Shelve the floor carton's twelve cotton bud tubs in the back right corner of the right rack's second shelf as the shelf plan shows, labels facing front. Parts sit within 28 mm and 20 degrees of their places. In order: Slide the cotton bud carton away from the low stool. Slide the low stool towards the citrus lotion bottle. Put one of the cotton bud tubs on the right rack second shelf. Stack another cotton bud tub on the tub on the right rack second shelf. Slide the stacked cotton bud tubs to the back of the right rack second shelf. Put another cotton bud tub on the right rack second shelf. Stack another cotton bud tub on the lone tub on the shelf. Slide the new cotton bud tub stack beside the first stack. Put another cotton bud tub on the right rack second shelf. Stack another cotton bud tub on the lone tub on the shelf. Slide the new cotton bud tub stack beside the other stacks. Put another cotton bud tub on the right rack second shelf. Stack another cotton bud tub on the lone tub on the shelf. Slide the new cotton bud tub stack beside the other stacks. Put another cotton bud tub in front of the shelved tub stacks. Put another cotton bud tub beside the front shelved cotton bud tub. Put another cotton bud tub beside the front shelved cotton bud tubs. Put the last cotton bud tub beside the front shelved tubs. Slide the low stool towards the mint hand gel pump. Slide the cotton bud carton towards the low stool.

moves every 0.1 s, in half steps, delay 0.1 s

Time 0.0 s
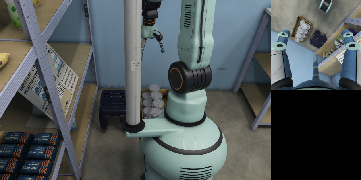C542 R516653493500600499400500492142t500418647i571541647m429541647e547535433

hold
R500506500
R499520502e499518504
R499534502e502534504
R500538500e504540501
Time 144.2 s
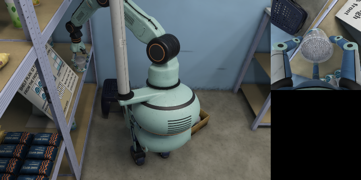C542 R410714557499600500401499485082t500452647i543524647m457525647e467595524

Rt500494500i504502499m496502499
Rt500495500
Rm499501500
hold
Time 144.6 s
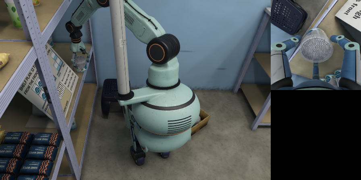C542 R410714557499600500401499485091t500447647i546527647m453527647e467595524

R500492500t500495500i504503500m496502500
R500476500
R506454495
R521434483
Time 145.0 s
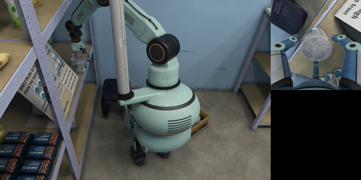C542 R410712557499600500401500485099t500442647i550529647m451528647e468593524

R549440468t500493500i506503500m494504500
R582466455498502499500
R607494464497508501500
R617512496497514505500
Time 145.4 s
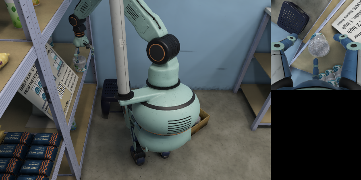C542 R420701550499600500401499486110t500436647i554531647m445532647e477578520

R617524524495518504500
R614534542495522504500
R606546547495524504500
R601560543493524503500
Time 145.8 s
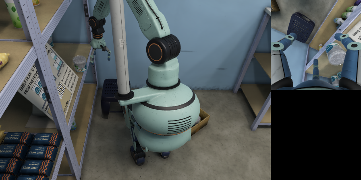C542 R446705553495600498400495499114t500435647i556532647m444533647e489572524

R596572540492522502500
R594576536493522500500
R596582530493522500500
R593584523494522498500
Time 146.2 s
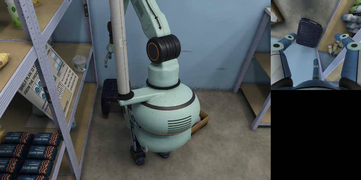C542 R467720561492599493402493517114t500435647i556532647m444533647e496580536

R593584520494522498500
R594582516496520499500
R593582513497522498500
R597582511498524496500
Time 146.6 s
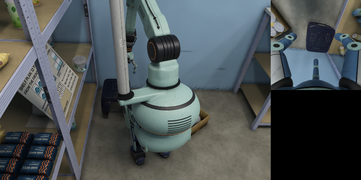C542 R488739566491599489406495533114t500435647i556532647m444533647e503593548

R598580509498524496500
R599578508499524494500
R600576506501524496500
R601574504502526497500
